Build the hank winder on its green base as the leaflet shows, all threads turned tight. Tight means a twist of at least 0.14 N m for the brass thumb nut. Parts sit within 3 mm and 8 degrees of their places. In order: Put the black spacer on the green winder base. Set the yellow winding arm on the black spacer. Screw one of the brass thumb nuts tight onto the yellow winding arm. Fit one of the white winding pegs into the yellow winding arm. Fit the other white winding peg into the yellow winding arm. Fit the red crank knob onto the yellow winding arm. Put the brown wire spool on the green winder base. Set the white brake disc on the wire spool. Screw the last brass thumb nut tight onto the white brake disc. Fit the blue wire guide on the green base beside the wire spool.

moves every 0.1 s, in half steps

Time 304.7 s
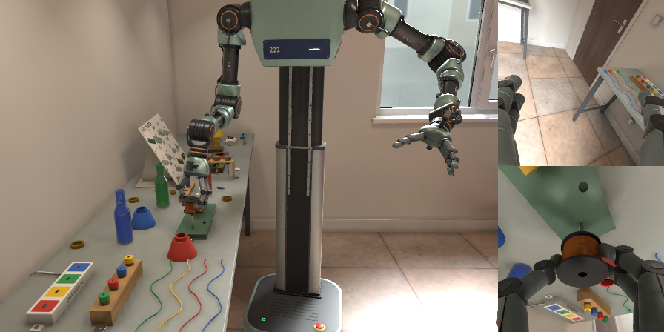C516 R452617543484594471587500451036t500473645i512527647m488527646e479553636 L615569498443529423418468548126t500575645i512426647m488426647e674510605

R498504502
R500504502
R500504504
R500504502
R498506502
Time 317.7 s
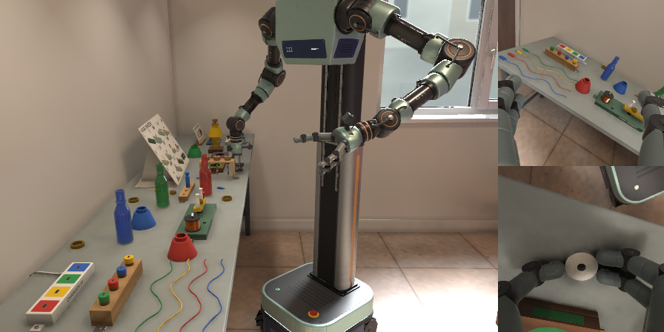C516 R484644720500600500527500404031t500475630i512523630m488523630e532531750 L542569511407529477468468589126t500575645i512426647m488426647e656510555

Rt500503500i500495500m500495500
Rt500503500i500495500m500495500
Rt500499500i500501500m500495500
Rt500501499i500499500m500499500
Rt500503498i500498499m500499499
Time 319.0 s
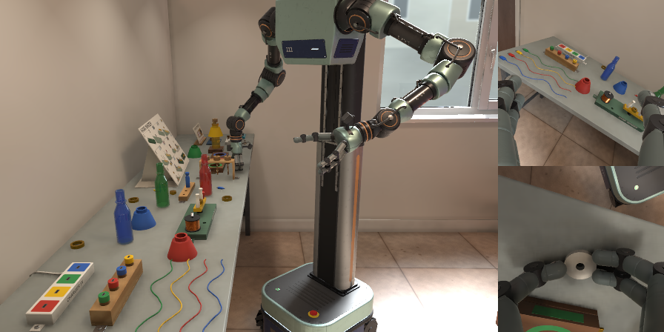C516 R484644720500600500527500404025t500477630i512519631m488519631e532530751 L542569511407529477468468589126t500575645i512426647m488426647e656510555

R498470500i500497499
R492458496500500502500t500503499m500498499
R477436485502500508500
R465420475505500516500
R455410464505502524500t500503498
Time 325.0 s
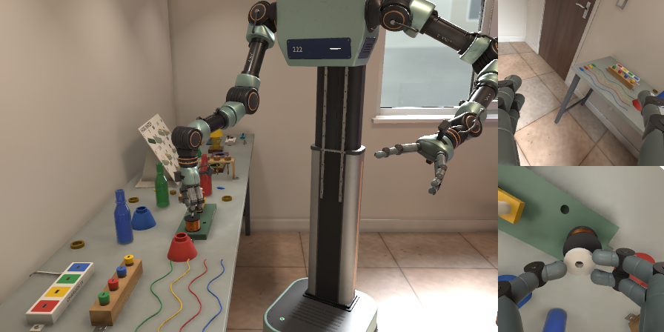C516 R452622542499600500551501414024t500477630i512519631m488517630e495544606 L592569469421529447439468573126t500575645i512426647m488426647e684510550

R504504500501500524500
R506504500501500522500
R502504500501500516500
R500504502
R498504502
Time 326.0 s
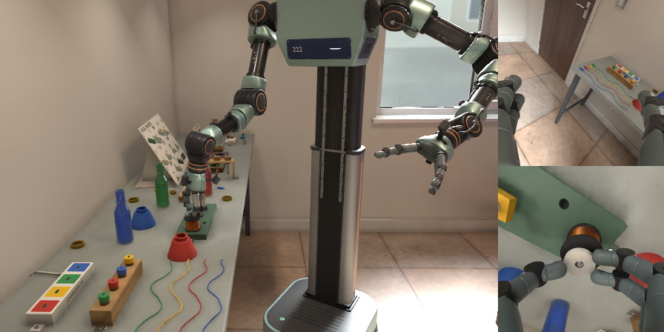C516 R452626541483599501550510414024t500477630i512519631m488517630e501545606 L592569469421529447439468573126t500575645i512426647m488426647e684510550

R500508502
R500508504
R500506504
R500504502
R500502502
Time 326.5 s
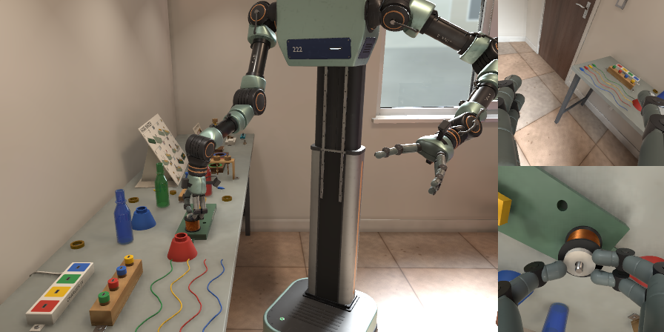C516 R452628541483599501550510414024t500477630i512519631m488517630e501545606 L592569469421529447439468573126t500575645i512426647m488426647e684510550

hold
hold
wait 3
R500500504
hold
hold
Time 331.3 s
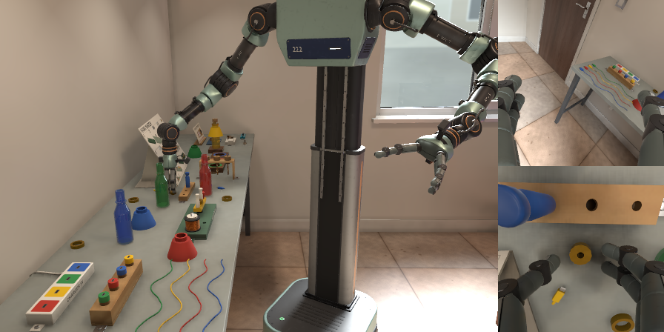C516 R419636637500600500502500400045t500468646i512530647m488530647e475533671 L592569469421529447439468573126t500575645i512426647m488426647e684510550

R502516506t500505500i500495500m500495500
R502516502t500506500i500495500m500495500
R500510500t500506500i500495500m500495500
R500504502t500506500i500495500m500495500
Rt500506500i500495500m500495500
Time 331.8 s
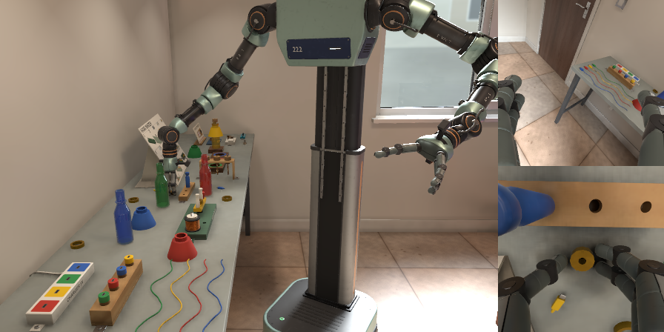C516 R419640637500600500502500400031t500476646i512524647m488524647e475534668 L592569469421529447439468573126t500575645i512426647m488426647e684510550

Rt500506500i500495500m500495500
Rt500506500i500495500m500495500
Rt500506500i500495500m500495500
Rt500501500i500499500m500495500
R502500500t500504498i500497499m500497499
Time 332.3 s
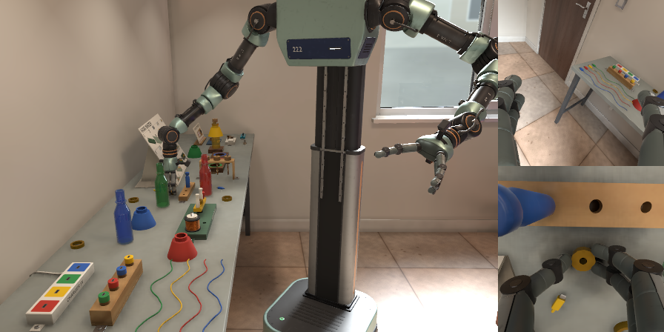C516 R419639637500600500502500400021t500481646i512520647m488519647e475534668 L592569469421529447439468573126t500575645i512426647m488426647e684510550

Rt500510496i500492497m500493497
Rt500513495i500491497m500493497
hold
Ri500491497m500493498
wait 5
R500498500
hold
hold
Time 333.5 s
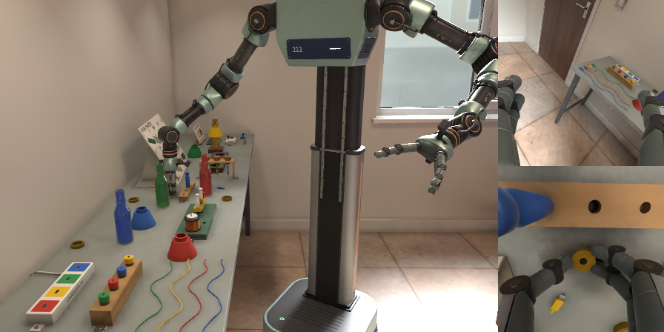C516 R419640637500600500502500400018t500483645i512519647m488518646e475534668 L592569469421529447439468573126t500575645i512426647m488426647e684510550

R502496502
R500478502500496500500
R500454500500490502500
R502426494500474510500
R507406484501460518500 L502498502
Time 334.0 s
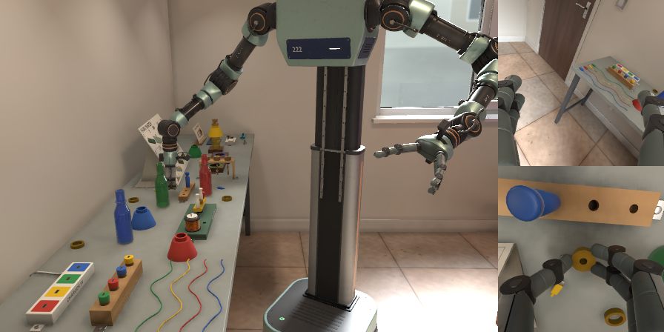C516 R419631636497600500511501401018t500483645i512519647m488518646e474529676 L592569469421529447439468573126t500575645i512426647m488426647e684510550

R515402465501450526500i500490497m500492497
R526408445503444530500t500513495i500489497m500491497
R535426429503442528500t500514494i500488496m500489496
R541440418503440526500t500515494i500487496
R545456414505438518500
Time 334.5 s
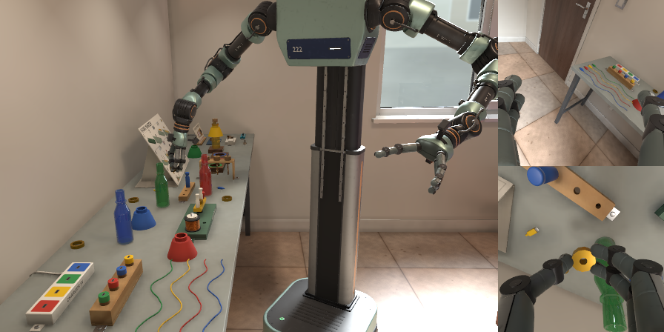C516 R424610623475597496553511416018t500483645i512519647m488517646e472517688 L592569469421529447439468573126t500575645i512426647m488426647e684510550

R549466410506436512500
R549476408508436506500
R549484408510434504500
R547492408508434504500
R544498404508434506500
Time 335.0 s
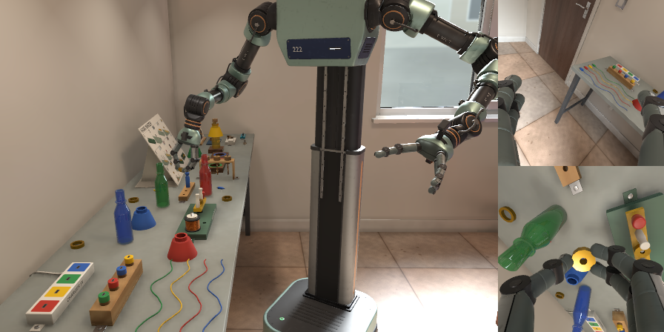C516 R438603596472595485592522467018t500483645i512519647m488517646e486536677 L592569469421529447439468573126t500575645i512426647m488426647e684510550

R540504402510434506500
R536510403512434502500
R530516403514436495500
R526520399520438491500
R522524397524440487500
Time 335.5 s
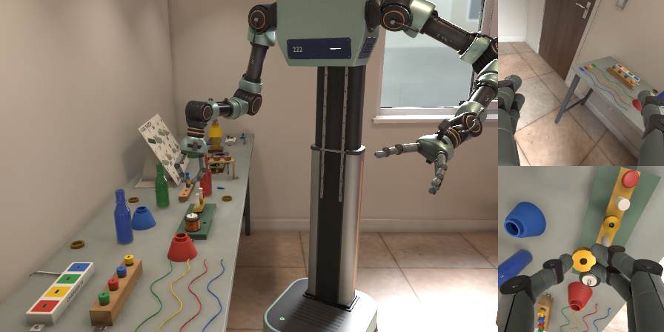C516 R448607569484597484594520528018t500483645i512519647m488517646e499551646 L592569469421529447439468573126t500575645i512426647m488426647e684510550

R518528395525442483500
R514530401523448485500
R513532411520454487500
R510528436512466492500
R507522462504480498500
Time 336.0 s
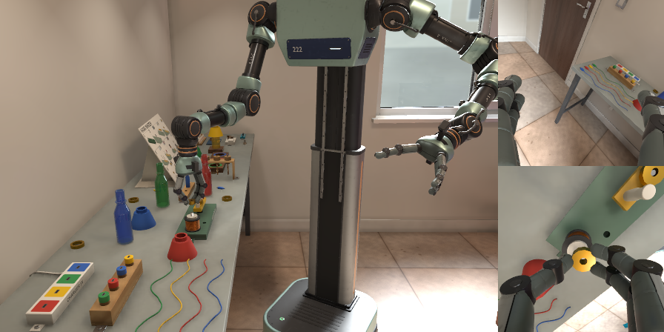C516 R452615544500600500573500568018t500483645i512519647m488517646e496545610 L592570469421529447439468573126t500575645i512426647m488426647e684510550

R503514484500490500500
hold
hold
hold
hold
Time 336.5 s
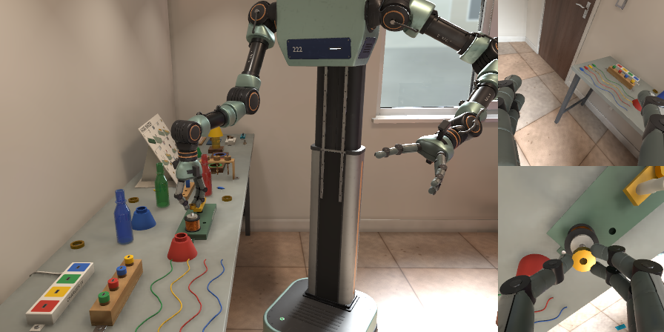C516 R452617541500600500570500571018t500483645i512519647m488517646e495544607 L592569469421529447439468573126t500575645i512426647m488426647e684510550

hold
hold
R498498504
hold
hold
hold
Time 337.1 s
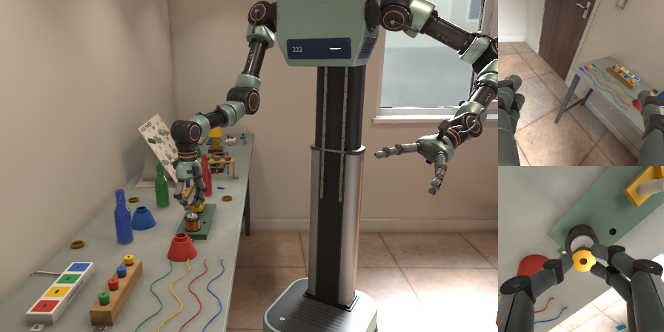C516 R452617541500600500570500571018t500483645i512519647m488517646e495544607 L592569469421529447439468573126t500575645i512426647m488426647e684510550

R498500502502500500500
R498504502
R500506502502500500500
R500504502502500502500
R500504502502500502500
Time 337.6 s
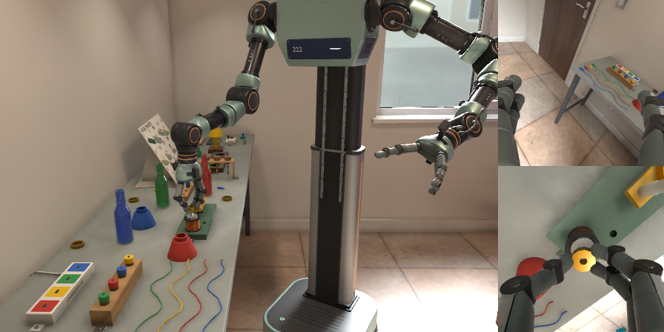C516 R452619541499600502570499571018t500483645i512519647m488517646e495543605 L592569469421529447439468573126t500575645i512426647m488426647e684510550

R500506502502500500500
R500506502
R500506502
R500504502
R498502502
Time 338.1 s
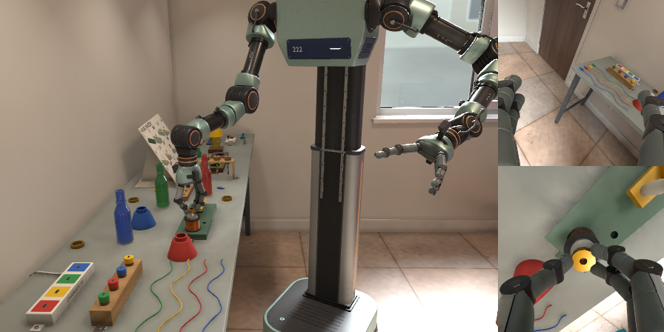C516 R452621541500600503570498571018t500483645i512519647m488517646e494543604 L592569469421529447439468573126t500575645i512426647m488426647e684510550

R500504502
R500504502
R500504502i500486495
R498502502
R498500502
hold
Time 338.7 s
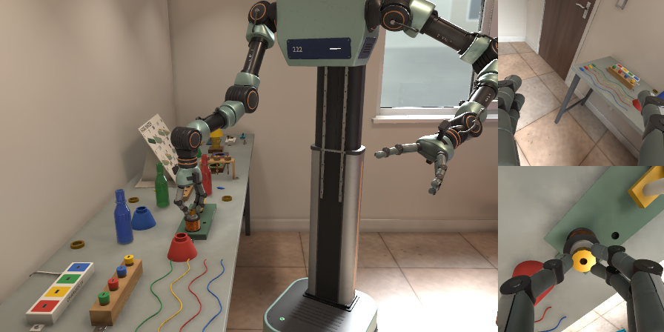C516 R452622541500600503570498571018t500483645i512519647m488517646e494542604 L592569469421529447439468573126t500575645i512426647m488426647e684510550

R500500502
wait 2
R498500502500516500500i500485494m500489496
R498500504500538500500t500516494m500488496
R498500504500572500500
R498500504500602500500
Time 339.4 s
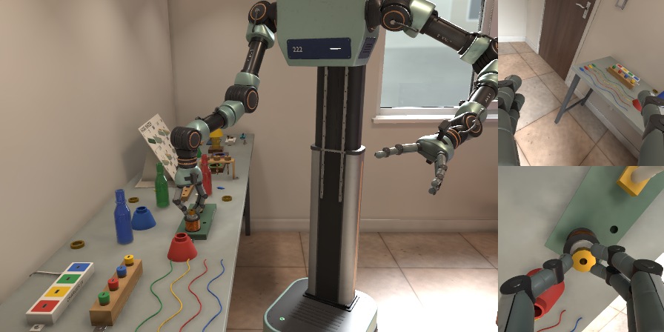C516 R452622541500600503587498549017t500483645i512518646m488517646e494542604 L592569469421529447439468573126t500575645i512426647m488426647e684510550

R498500504500616500500
R500500506500616500500
R500500506500618500500
R502500504500620500500
R502500504500618500500
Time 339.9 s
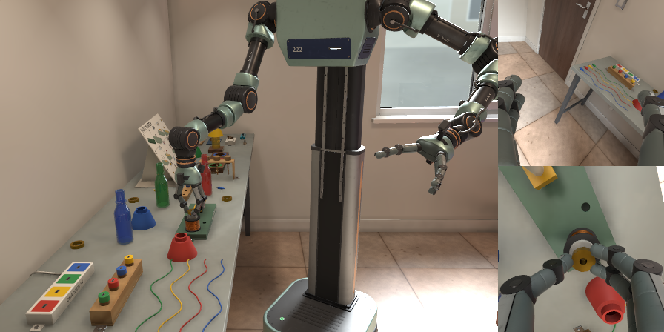C516 R452622542503600501583498445017t500483645i512518646m488517646e493543605 L592569469421529447439468573126t500575645i512426647m488426647e684510550

R502500504498614500500
R502500504498612500500
R502500502500612500500
R502500502500612500500
R504500500500614500500
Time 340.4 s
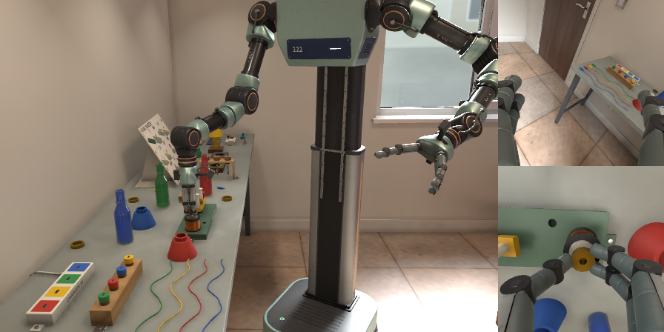C516 R452622542502600499504498400017t500483646i512518646m488517646e494544608 L592569469421529447439468573126t500575645i512426647m488426647e684510550

R502500500500614500500
R502500500498612500500
R502500498498612500500
R502500498500612500500
R500500498500612500500
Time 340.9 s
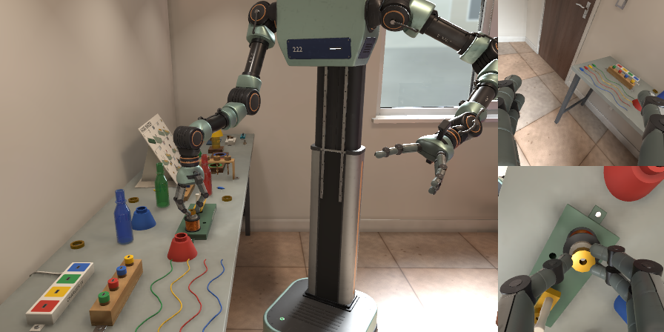C516 R453622542499600498410498457017t500483646i512518646m488517646e496545608 L592569469421529447439468573126t500575645i512426647m488426647e684510550

R500500498500612500500
R500500498500614500500
R498500498498612500500
R498500498498614502500
R498500498500614502500
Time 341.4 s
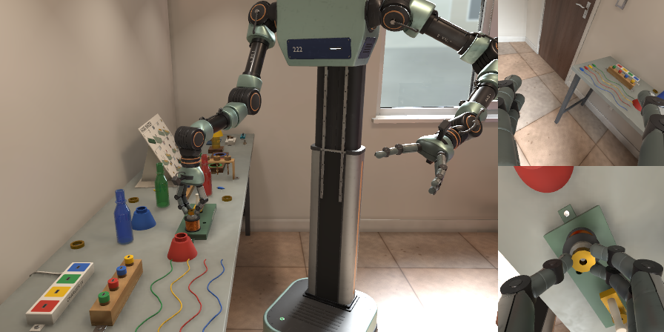C516 R453622541497600499417498556017t500483646i512518646m488517646e497545607 L592569469421529447439468573126t500575645i512426647m488426647e684510550

R496500498500612500500
R496500500500614500500
R496500500500614500500
R496500500500614500500
R496500502500606500500
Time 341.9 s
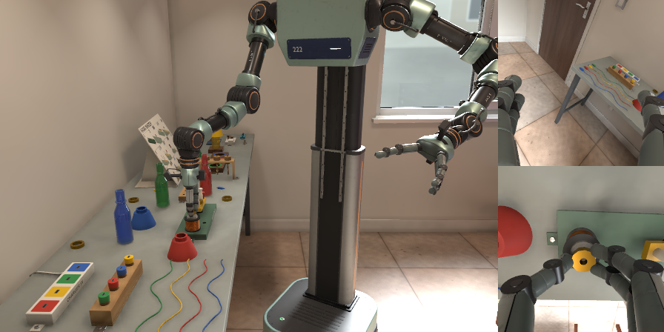C516 R452622541498600502507498600017t500483645i512518646m488517646e495543604 L592569469421529447439468573126t500575645i512426647m488426647e684510550

R496500502500568500500
R498500502
hold
hold
Rt500508497i500492498m500494498
R498500502500498498500t500499500i500499500m500499500
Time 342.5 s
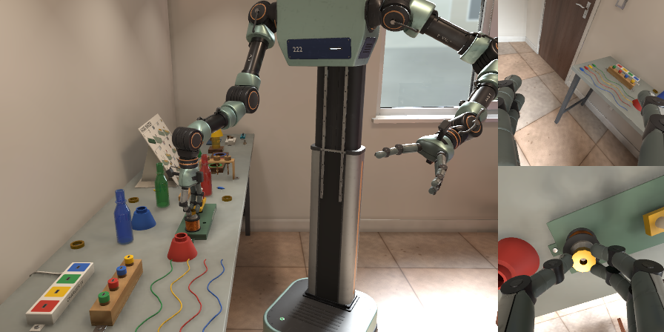C516 R452622541499600503536498593018t500483646i512519646m488517646e495543604 L592569469421529447439468573126t500575645i512426647m488426647e684510550

R500500502502494498500t500498500i500501500m500501500
R500500504502484496500t500497500i500502500m500503500
R500500502502448496500t500497500i500504500m500504500
R500498502502408498500t500494500i500505500m500506500
R502496504500390500500i500503500m500504500
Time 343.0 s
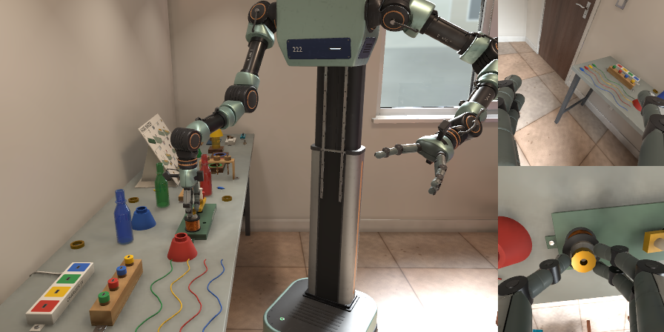C516 R452622541500600504499496600027t500478646i512523647m488522647e494542603 L592569469421529447439468573126t500575645i512426647m488426647e684510550

R502498506500386500500t500497500i500501500
R502498504500388500500
R500498502500384500500
R500500504500386498500
R500500504500384498500
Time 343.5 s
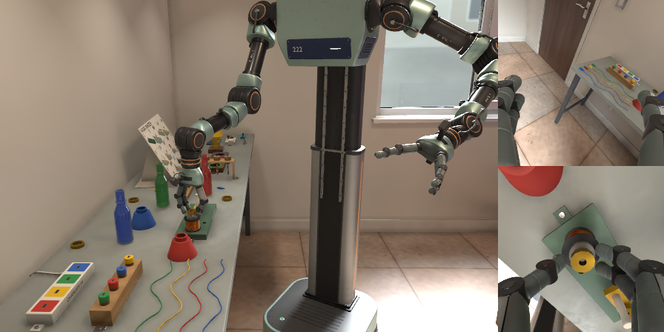C516 R453622541497600502412496547032t500475646i512524647m488524647e496544605 L592569469421529447439468573126t500575645i512426647m488426647e684510550

R498498504500386500500
R498498506500386500500
R500498506500384500500
R500498504500386500500
R498498502500386498500
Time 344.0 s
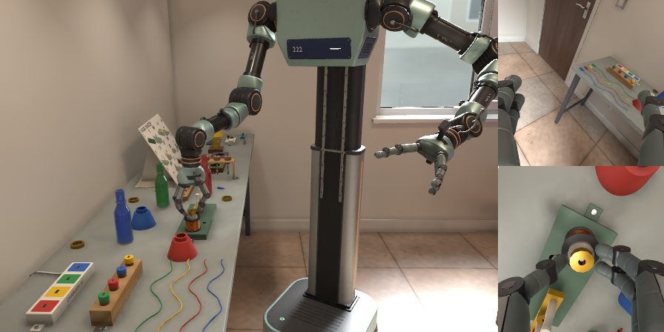C516 R453622542496600498416496446032t500475646i512524647m488524647e497545608 L592569469421529447439468573126t500575645i512426647m488426647e684510550

R498498502500384498500
R498500504498386500500
R498500504498386500500
R496498504500386500500
R498498502500386500500
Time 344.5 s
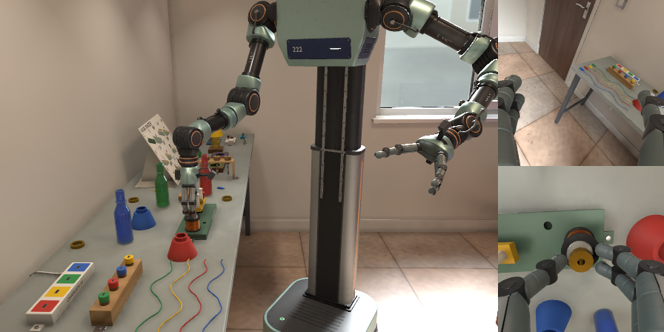C516 R452622542500600496506496400032t500475646i512524647m488524647e495545609 L592569469421529447439468573126t500575645i512426647m488426647e684510550

R498498500500384500500
R498498500500386500500
R498498502500386500500
R500500502500384500500
R500498500500382500500
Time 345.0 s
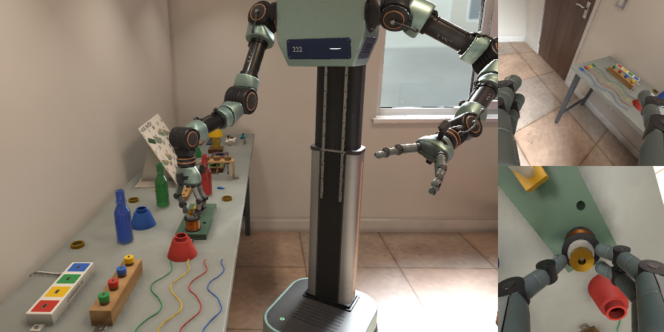C516 R452622542504600498591496458032t500475646i512524647m488524647e493543607 L592569469421529447439468573126t500575645i512426647m488426647e684510550

R500498500500386500500
R500498502500384500500
R500498500500384500500
R500498500500388500500
R500498502500420500500
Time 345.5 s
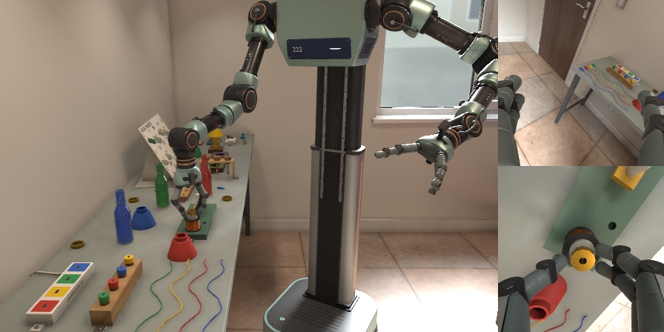C516 R452622541503600502586496550032t500475646i512524647m488524647e493542604 L592569469421529447439468573126t500575645i512426647m488426647e684510550

R500498504500464500500
hold
hold
R500498502500502500500t500502500i500498500m500498500
R500498502500504500500t500506500i500494500m500495500
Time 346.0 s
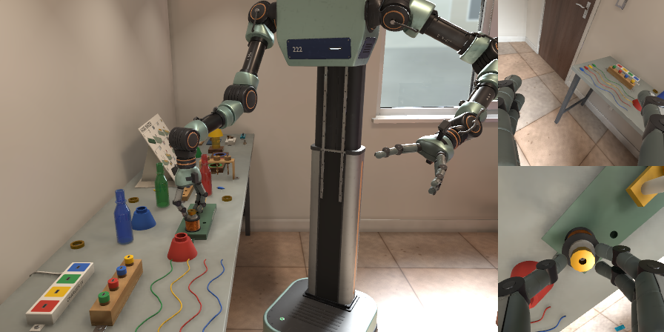C516 R452622541503600503571496570030t500476646i512523647m488523647e493542603 L592569469421529447439468573126t500575645i512426647m488426647e684510550

R500500502
R500500504500504500500t500506500i500494500m500495500
R500500504498506500500t500506500i500494500m500495500
R500500504498508500500t500501500i500499500m500495500
R500500504500518500500t500502499i500498499m500499500
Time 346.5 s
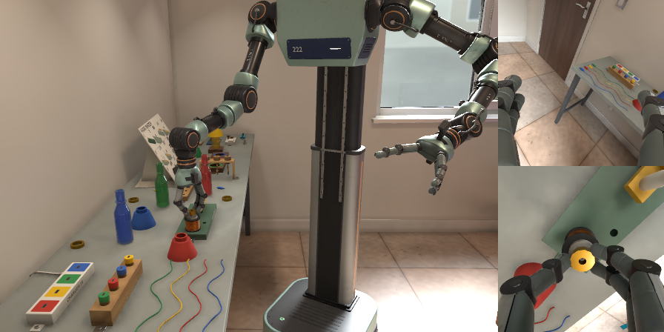C516 R452622541503600502575496566020t500481646i512518647m488517647e493542604 L592569469421529447439468573126t500575645i512426647m488426647e684510550

R500500504500534500500t500509496i500493497m500496498
R498500502500566500500t500516494i500489496m500491497
R498498504500598500500t500520492i500486495m500488495
R500498504500614500500t500518492
R502498504500616500500
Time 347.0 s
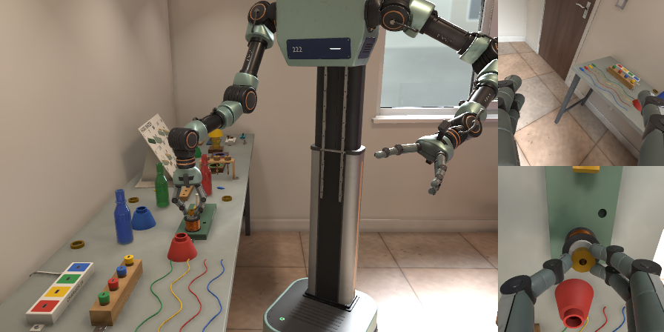C516 R452623542504600500600496494016t500483645i512517646m488516646e493543605 L592569469421529447439468573126t500575645i512426647m488426647e684510550

R502498504498616500500
R502498504498614500500
R502498502500612500500t500515494i500488496m500490497
R502498502500612500500t500517493i500486495m500489496
R504498502500614500500t500516493i500487495m500490496
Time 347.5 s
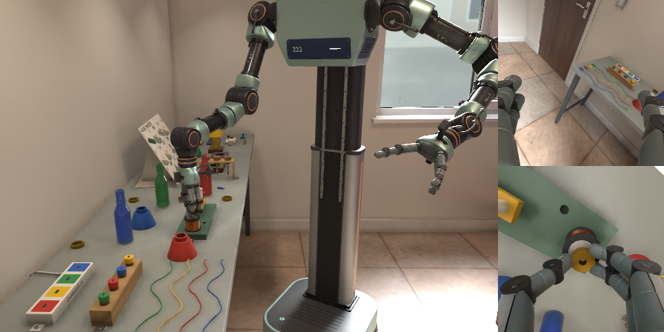C516 R452623542501600497544496410016t500483645i512517646m488516646e494544608 L592569469421529447439468573126t500575645i512426647m488426647e684510550

R504498500498612500500t500517493m500489496
R502498500498612500500
R502498500500612500500
R502498500500614500500
R502498498500612500500
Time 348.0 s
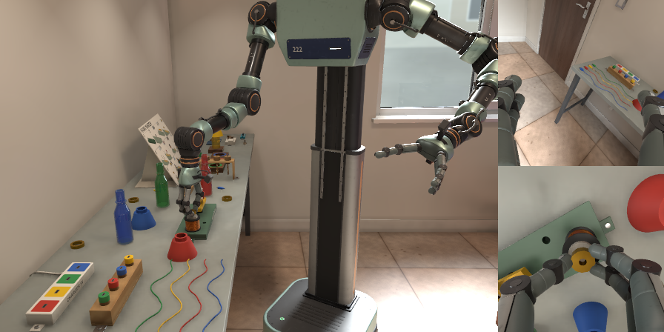C516 R453623542498600497444496417016t500483645i512517646m488516646e496545609 L592569469421529447439468573126t500575645i512426647m488426647e684510550

R500498498500610500500
R500498498498610500500
R500498498498612502500
R500498498500612502500
R498498498500614500500
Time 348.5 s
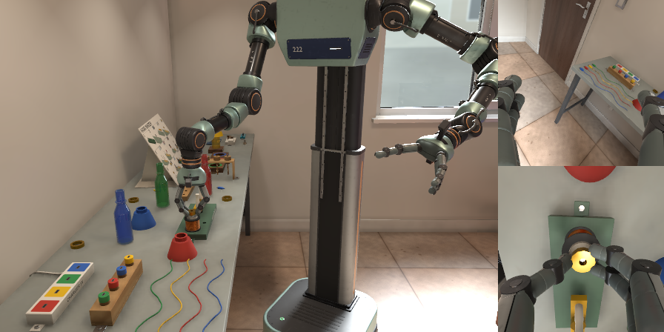C516 R453623542496600501400496505016t500483645i512517646m488516646e497545607 L592569469421529447439468573126t500575645i512426647m488426647e684510550

R498498498500612500500
R498498500500616500500
R496498500500616500500
R496498500500618500500
R496498502500618502500t500513495i500490497m500492497
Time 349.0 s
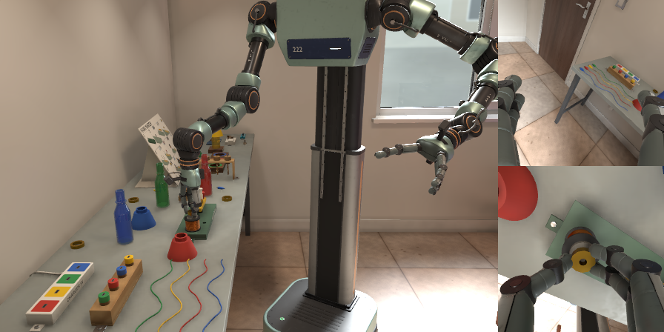C516 R453623541499600504457496590016t500483645i512517646m488516646e495543604 L592569469421529447439468573126t500575645i512426647m488426647e684510550

R496498502500616502500t500514494i500489496m500490496
R496498502500618500500t500512495i500490497m500492497
R498498504500606500500
R498498504500560500500t500514495i500489497m500491497
R500498504500518500500t500512495i500490497m500492497
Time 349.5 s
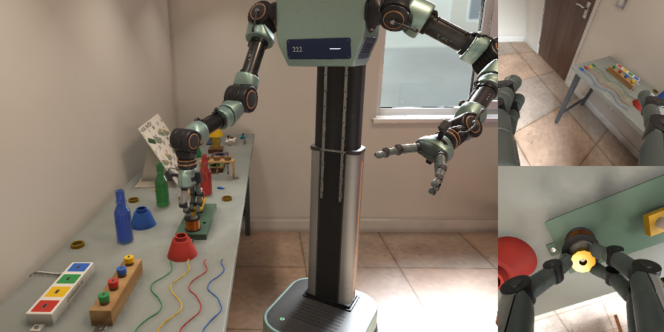C516 R452623541502600504535496593017t500483645i512517647m488517646e493542603 L592569469421529447439468573126t500575645i512426647m488426647e684510550

hold
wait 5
R502496504t500508497i500493498m500495498
R502496504500498500500t500502500i500498500m500499500
R500496504500496500500t500499500i500501500m500501500
R500496504500486500500t500498500i500503500m500503500
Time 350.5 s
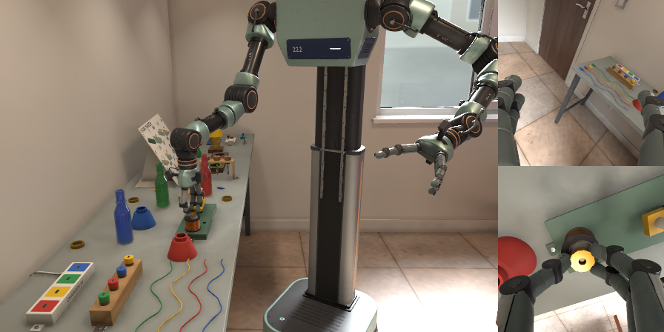C516 R452623541501600504534496594019t500481646i512518647m488517646e494542603 L592569469421529447439468573126t500575645i512426647m488426647e684510550

R502496504500448500500t500497500i500504500m500504500
R502496502498408500500t500495499i500506500m500506500
R502496502500390500500
R500498502500388500500
R500498502500384498500t500499500
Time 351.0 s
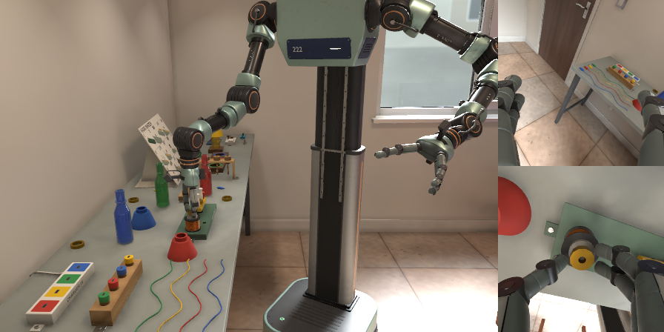C516 R453622541498600504458496591031t500475645i512524647m488523646e495543604 L592569469421529447439468573126t500575645i512426647m488426647e684510550

R500498504500384500500
R500498504500386500500
R500498504500386500500
R500498504500384500500
R500500506500384500500
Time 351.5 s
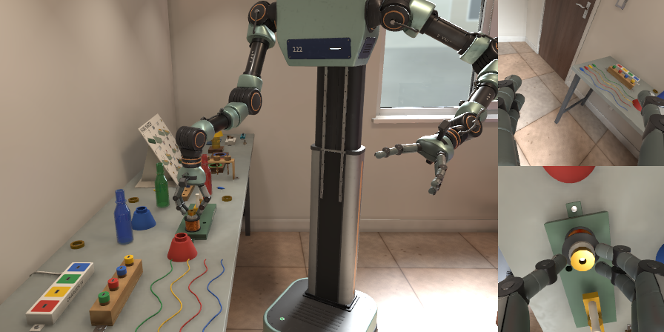C516 R453622542496600501400496507032t500475645i512524647m488524646e497545607 L592569469421529447439468573126t500575645i512426647m488426647e684510550

R498500504500384498500
R498498504500386498500
R498498504500386500500
R498498504500384500500
R498498504500384500500
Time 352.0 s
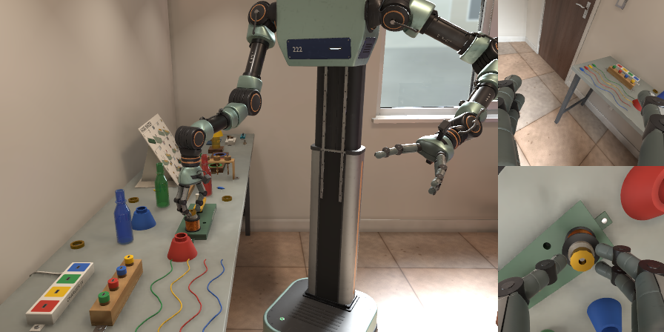C516 R453622542498600497447496416032t500475645i512524647m488524646e497545609 L592569469421529447439468573126t500575645i512426647m488426647e684510550

R498498502500386498500
R498500502500386498500
R498498502500386500500
R498498502500386500500
R498498502500384500500
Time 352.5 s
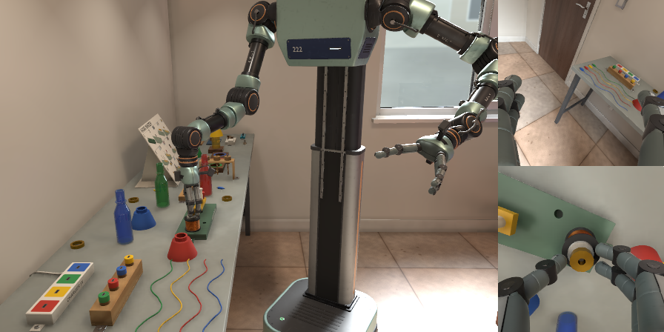C516 R452622542502600497548496412032t500475645i512524647m488524646e495544608 L592569469421529447439468573126t500575645i512426647m488426647e684510550

R500498502498386500500
R500498500500384500500
R500498500500386500500
R500498500500386500500
R500500502500384500500
